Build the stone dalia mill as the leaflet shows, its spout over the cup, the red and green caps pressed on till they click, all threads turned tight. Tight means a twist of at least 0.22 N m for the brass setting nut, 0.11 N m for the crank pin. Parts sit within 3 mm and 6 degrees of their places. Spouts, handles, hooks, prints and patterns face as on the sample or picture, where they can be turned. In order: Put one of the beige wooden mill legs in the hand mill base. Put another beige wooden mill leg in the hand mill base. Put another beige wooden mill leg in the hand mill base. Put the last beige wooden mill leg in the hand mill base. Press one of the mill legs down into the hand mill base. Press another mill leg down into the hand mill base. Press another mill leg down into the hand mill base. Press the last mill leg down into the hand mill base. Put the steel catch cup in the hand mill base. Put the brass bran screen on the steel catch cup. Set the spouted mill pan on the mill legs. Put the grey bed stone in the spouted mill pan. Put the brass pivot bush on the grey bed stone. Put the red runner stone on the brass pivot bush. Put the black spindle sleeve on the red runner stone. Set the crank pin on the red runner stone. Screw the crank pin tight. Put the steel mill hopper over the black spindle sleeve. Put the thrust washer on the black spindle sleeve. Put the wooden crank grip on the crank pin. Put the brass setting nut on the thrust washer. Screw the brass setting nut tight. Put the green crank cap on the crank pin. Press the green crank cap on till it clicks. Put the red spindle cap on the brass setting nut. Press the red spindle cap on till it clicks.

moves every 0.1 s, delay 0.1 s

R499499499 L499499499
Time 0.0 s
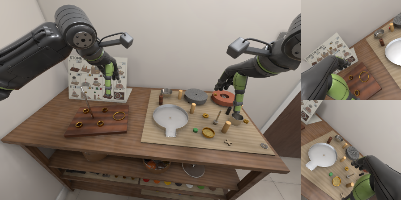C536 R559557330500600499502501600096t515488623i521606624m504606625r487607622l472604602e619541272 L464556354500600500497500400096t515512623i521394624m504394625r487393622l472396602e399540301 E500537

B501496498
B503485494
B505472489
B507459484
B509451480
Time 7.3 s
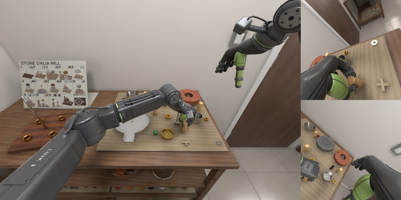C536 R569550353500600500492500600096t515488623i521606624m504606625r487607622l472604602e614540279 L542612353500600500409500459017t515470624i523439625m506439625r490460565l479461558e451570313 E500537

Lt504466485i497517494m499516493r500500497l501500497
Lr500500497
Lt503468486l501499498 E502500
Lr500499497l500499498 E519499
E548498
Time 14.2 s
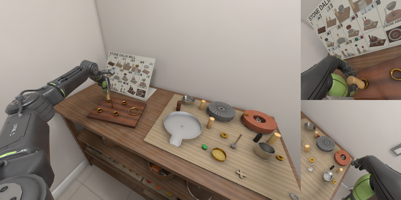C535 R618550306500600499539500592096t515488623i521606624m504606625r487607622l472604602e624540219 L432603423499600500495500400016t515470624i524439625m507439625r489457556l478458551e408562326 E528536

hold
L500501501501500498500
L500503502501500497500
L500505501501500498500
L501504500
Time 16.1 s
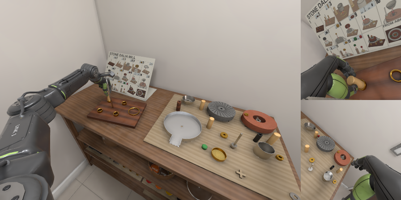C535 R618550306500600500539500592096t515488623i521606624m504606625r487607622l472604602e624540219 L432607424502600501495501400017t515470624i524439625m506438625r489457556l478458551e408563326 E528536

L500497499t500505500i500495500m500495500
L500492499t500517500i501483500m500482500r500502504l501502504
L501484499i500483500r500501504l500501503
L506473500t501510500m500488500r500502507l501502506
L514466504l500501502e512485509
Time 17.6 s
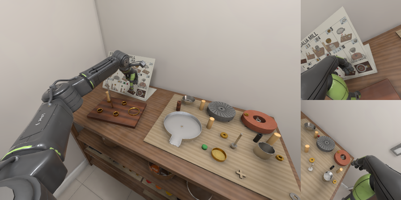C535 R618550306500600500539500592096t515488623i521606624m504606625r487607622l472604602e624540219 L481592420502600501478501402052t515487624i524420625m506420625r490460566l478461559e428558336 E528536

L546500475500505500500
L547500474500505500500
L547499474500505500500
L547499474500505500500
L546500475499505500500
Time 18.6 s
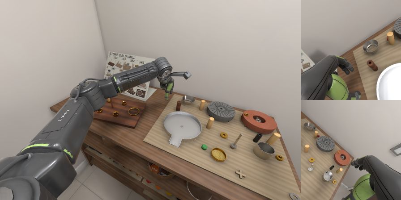C535 R617550305500600500539500592096t515488623i521606624m504606625r487607622l472604602e624540219 L530593392501600500462501408052t515487624i524420625m506420625r490460566l478461559e450559339 E528536

L546500475500505500500
L545500475500505500500
L545499474500505500500e537495496
L546499474500505500500
L546499475500505499500
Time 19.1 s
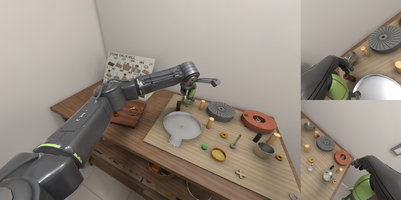C535 R617551305500600500539500592096t515488623i521606624m504606625r487607622l472604602e623540219 L555594378500600500453500412052t515487624i524420625m506420625r490460566l478461559e469558337 E528536

L545501475500504499500
L543502476500504500500
L540505478500505500500
L529513483
L516521489501502499500
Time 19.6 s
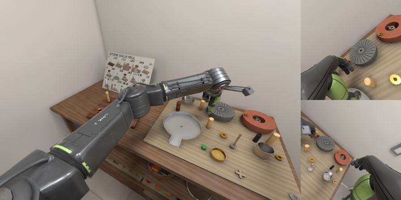C535 R617551305500600500539500592096t515488623i521606624m504606625r487607622l472604602e623540219 L576596366500600500446500416052t515487624i524420625m506420625r490460566l478461559e486558331 E528536

L506521496e506507497
L501516499e502506498
L498507500
L498501499500500500500
hold
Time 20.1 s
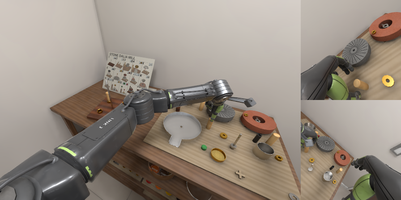C535 R617551306500600500539500592096t515488623i521606624m504606625r487607622l472604602e623541219 L579605364501600500446501416052t515487624i524420625m506420625r490460566l478461559e489562329 E528536

hold
hold
hold
L497499500
L496499500
hold
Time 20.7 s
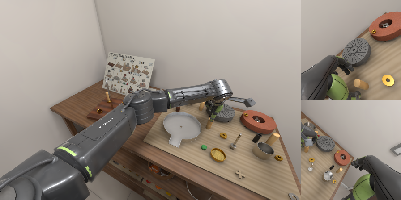C535 R617551306500600500539500592096t515488623i521606624m504606625r487607622l472604602e623541219 L579605365501600500446501416052t515487624i524420625m506420625r490460566l478461559e489563329 E528536

hold
hold
L499507498t500491500i500508500m500508500
L500514497t500488500i500512500m500512500
L499517498t500488500i500512500m500512500
L499515499t500490500i500512500m500512500
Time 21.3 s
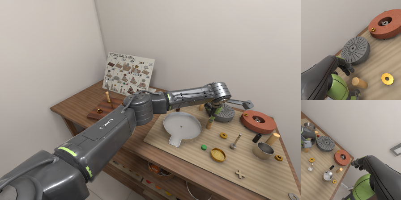C535 R617551306500600500539500592096t515488623i521606624m504606625r487607622l472604602e623541219 L579609364501600500446501416035t515478624i524428625m506428625r490460566l478461559e489565329 E528536

L498510499t500491500i500510500m500507500
L499504499t500492500i500505500m500505500
L498500500500500500500t500501500i500503500m500504500
Lt501490497i499506498m500507497r500500499l501499499
Lt502477491i498512496m500512494r500500497l501499498
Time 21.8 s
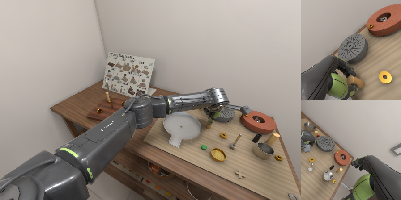C535 R617551306500600500539500592096t515488623i521606624m504606625r487607622l472604602e623541219 L579613364500600500446500416019t515471625i524438626m506437626r490460566l478461559e489567329 E528536

Lt502474490i498511496l501499497
Lt502476491i498511496m499512495r500500497
L499498499i497512496r500500497l501500498
Ll500500498
Lt502478492r500500497l500500498
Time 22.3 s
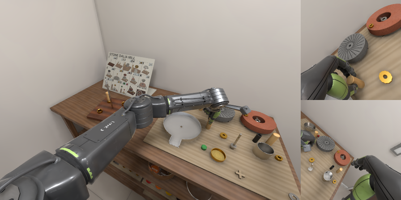C535 R617551306500600500539500592096t515488623i521606624m504606625r487607622l472604602e623541219 L579614364500600500446500416015t516469624i524439625m505438625r490460562l479460556e489567329 E528536

Lt502479493i498512496m500511495l500500498
L499498499t502480493i499511496r500499497l500499498
Lt501481494m500510496l500499498
L499499499t501482494i499510497r500499498l500499498
L499499499i498509497r500499498
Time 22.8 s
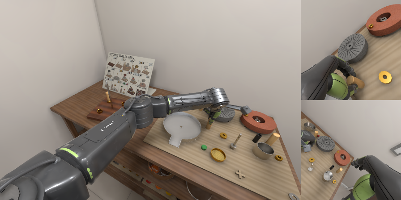C535 R617551306500600500539500592096t515488623i521606624m504606625r487607622l472604602e623541219 L579613364500600500446500416015t516469624i524439625m505438625r490459558l478459553e489567329 E528536

Lt501482494m500509496l500499499
L499495500t501483494r500499499
L498489500t501483495r500498499
L493480499
L485471500500501500500
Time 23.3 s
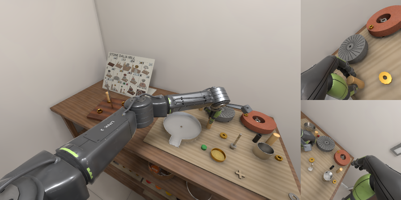C535 R617551306500600500539500592096t515488623i521606624m504606625r487607622l472604602e623541219 L579611364500600500446500416016t515469624i524439625m505438625r490458556l478458551e488565329 E528536

L472470500500503500500t502482494e473486514
L457477501499504500500e457490518
R498499500500500500500 L448485501499505500500t502481494m500510496
R498498500 L445486501499505500500t502478492i498511496m500511495
L446486501500505500500t502475490i498513495m500513494
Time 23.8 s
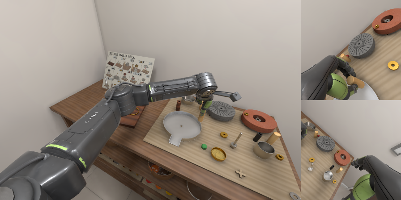C535 R617550306500600499539501592096t515488623i521606624m504606625r487607622l472604602e623540219 L560597365501600500440501420016t515469624i524439625m505438625r490457556l478458551e465560338 E528536

L446487501499505500500t502474490
L446487501499505500500e447497500
L447487501499505501500m500514494e450493497
L447486501500505501500
L446488501499505500500t502476491i497512496m500513495
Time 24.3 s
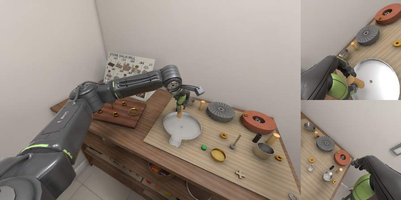C535 R618551306500600500539500592096t515488623i521606624m504606625r487607622l472604602e624541219 L534592366501600500434501425015t515469624i524440625m506438625r490457556l478458551e442560339 E528536

L446485502499505500500t502477492i497511496m500512495
L446486503499505500500t502478492
L448486504500505500500t502479493i498511496m499511495
L448486506500505500500t502480493i498510496
L448487507500505500500t502481493
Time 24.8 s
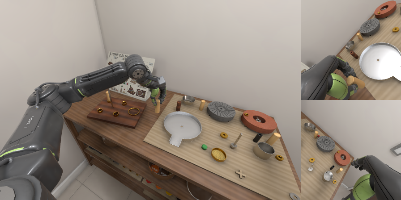C535 R618550306500600500539500592096t515488623i521606624m504606625r487607622l472604602e624540219 L503584369501600500427501432015t515469624i524440625m506438625r490457556l478458551e412558329 E528536

L449487508499505500500t502481494i498510497
L448487510499505501500t502480493
L448487512500505501500t502477492i498512496m500512495
L449487513500505500500
L450487514500505500500
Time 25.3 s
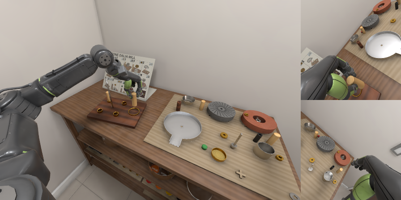C535 R618550306500600500539501592096t515488623i521606624m504606625r487607622l472604602e624540219 L476578375500600500421500439015t515469624i524439625m506438625r490457556l478458551e398557319 E528536

L450488516500505500500t502478492i498511496e490495489
L451488518500505500500e494495493
L451487519500505501500e499495496
L451488518500505501500t502479493m500511495
L452491518500505500500
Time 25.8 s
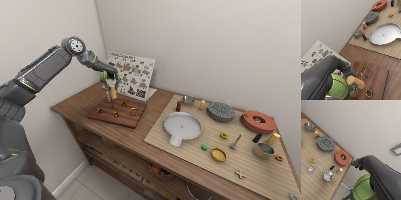C535 R618551306500600500539501592096t515488623i521606624m504606625r487607622l472604602e624541219 L452573385501600500416500446015t515469624i524440625m506438625r490457556l478458551e394555315 E528536

L452496519501506500500
L455508518501505501500
L462524514500504501500
L473538510
L485547505
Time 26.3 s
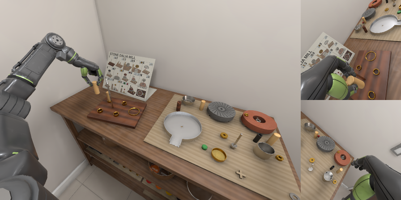C535 R618550306500600500539500592096t515488623i521606624m504606625r487607622l472604602e624540219 L426578396501600499411501454015t515469624i524440625m506438625r490457556l478458551e397556318 E528536

L493549501
L498546499
L500537498
L500525498
L500512498
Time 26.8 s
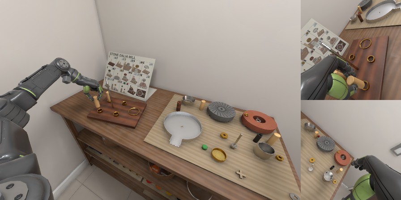C535 R618550306500600499539501592096t515488623i521606624m504606625r487607622l472604602e624540219 L423600397501600499411500454015t515469624i524440625m506438625r490457556l478458551e395561315 E528536

L501503498
L501499499
hold
L500498499
hold
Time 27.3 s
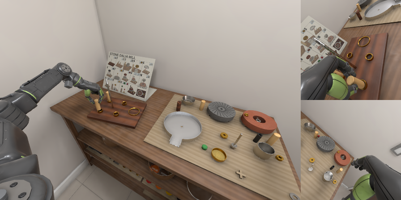C535 R618550306500600499539501592096t515488623i521606624m504606625r487607622l472604602e624540219 L423604397501600500411500454015t515469624i524440625m506438625r490457556l478458551e394561315 E528536

hold
L501499498
L502499498
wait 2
L500498499
hold
L501500500501500500500
L501503501502500499500
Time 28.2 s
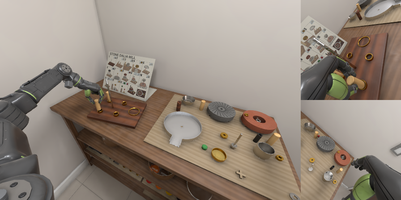C535 R618550306500600499539501592096t515488623i521606624m504606625r487607622l472604602e624540219 L423604397501600500411500454015t515469624i524440625m506438625r490457556l478458551e394561315 E528536

L501505501
L500505500
L500506499
L499506498
L499506498
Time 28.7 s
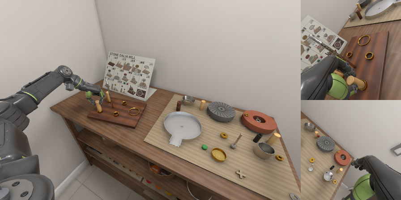C535 R618550306500600499539501592096t515488623i521606624m504606625r487607622l472604602e624540219 L424607398502600501411502454015t515469624i524440625m506439625r490457556l478458551e394562315 E528536

L499507499
L500503499
L501500499
hold
Lt502478492m500511495
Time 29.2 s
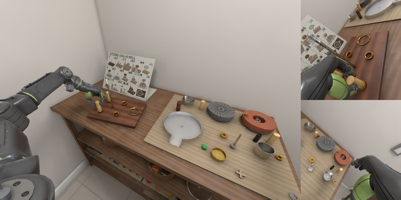C535 R618551306500600499539501592096t515488623i521606624m504606625r487607622l472604602e624541220 L424608398502600501411502454015t515470624i524440625m506439625r490457556l478458551e394562315 E528536

hold
L500500499
hold
Rr500499500
Ri501500500m501500500r500480501l501492504
Ri502500500m502500500r501448487l503463506
Rr502437457l507439486
Ri502500500r502457447l506445457
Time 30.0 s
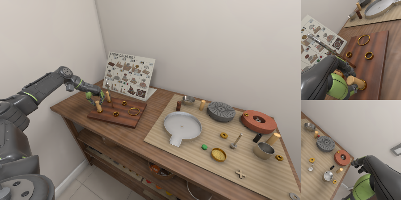C535 R618550306500600499539501592096t515488623i522605624m505606625r488583622l473592608e624540219 L424608398502600501411502454015t515469624i524440625m506439625r490457556l478458551e394562315 E528536

Rr502485460l504473453
Rr501498486l501496471
Rr500500498l500501491
R501500499t500505501i500493501m500494500r500500497l501500497 Lt502483494i499508497m499509496
R502504502t500512501i500485501m500488500 L500499499t500494499i500503499m500503499
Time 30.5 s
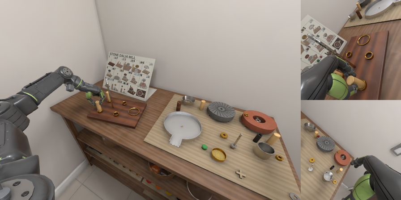C535 R618550306500600499539501592096t515488623i524605624m506606625r490540570l479539561e624540219 L424608398502600501411502454015t515469624i524440625m506439625r490457556l478458551e394562315 E528536

R505510506t500512501i500486501m500488500l500500499 Lt500501500i500499500m500499500
R510521513t500513500i500489500m500488500 L501498499t500503500i499497500m501497500
R515529519t500512500i500489500m500488500 L500497499t500505500i500495500m500495500
R517536523t500512500i500491500m500488500 L500491499t500512500i500486500m500487500r500502504l501502502
R519539525t500506500i500498500m500498500r500500499 L501484498t500509500i500488500m500489500r500501504l501502503
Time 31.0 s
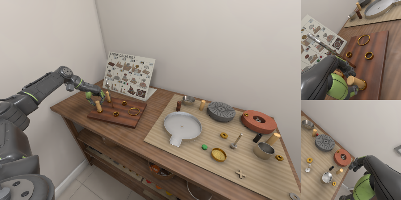C535 R622559312500600499539501592068t515505624i524586626m506589625r490540567l479539560e625544222 L424608398501600501411502454022t515473624i524437625m506435625r490457556l478458551e394562315 E528536

R520541526t501517499i499493500m500493499r500500498l500501498e498514514 L501471498t500505500i500492500m500493500r500502507l501502506e500490502
R520540526t500504500i500497500m500497500r500500499l500501500e497513515 L501460499i500499500m500499500r500500504
R519540526t501516498i499490499m500489498r500501498l500500498e495514520 L500451499r500500504l500501503
R519541526t499494500i500502499m501500500r500500501l500500501e494515521 L501448498r500500502l500500502e509489510
R519541526i500503500 L505447497r500500502l500500502
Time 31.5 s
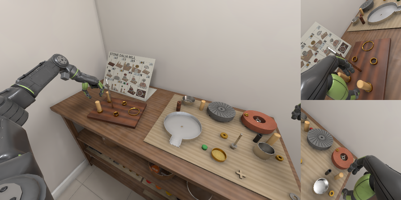C535 R633582327499600499539501592039t516522624i523576625m506577624r490540565l478539558e623552232 L424587398502600501411502454040t515481624i524426625m506425625r490459563l479461557e396556317 E528536

R518538525501500500500 L511446496
R514538518 L521455492500497500500r500501501
R509533512 L531459488500494500500r500501501
R505524505 L539468484500492501500
R502516500 L545476482500490500500
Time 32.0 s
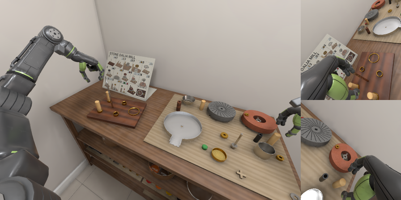C536 R640603338499600499539501592052t515514624i523580626m507581625r490540566l478540559e619561240 L434564394501600501414502449040t515481624i524426625m506426625r490460565l479461559e399551319 E528536

R500507498 L548483482500490500500
L549486482500491500500
L549487483500491500500
L550487483499490500500
L551488484499490500500e517491513
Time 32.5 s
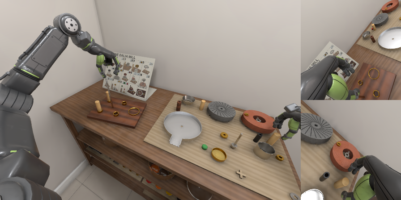C535 R640606338499600499539501592052t515513624i523580626m507581625r490540566l478540559e619562240 L459556384500600502424501435040t515481624i524426625m506426625r490460566l479461559e402550322 E528536

L551489484500490500500
L550490485500491500500
R500500499 L549491485500491500500
L546490486500491499500
L541491488500492500500
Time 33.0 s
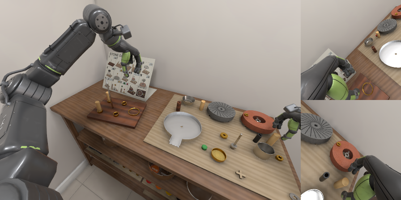C535 R640607338499600500539501592052t515513624i523580626m507581625r490540566l478540559e619563240 L483552377499600501436500423040t515481624i524426625m506426625r490460566l479461559e412547328 E528536

L529494491500494500500
L518496494
L507497496e505495501
L501498498500499500500
hold
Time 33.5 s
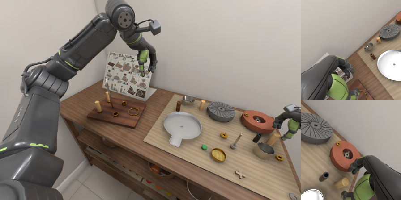C535 R640607338499600500539501592052t515513624i523580626m507581625r490540566l478540559e619562240 L497549372499600501443500418040t515481624i524426625m506426625r490460566l479461559e422542332 E528536

hold
R500499499
hold
R501499498 L499500499
hold
hold
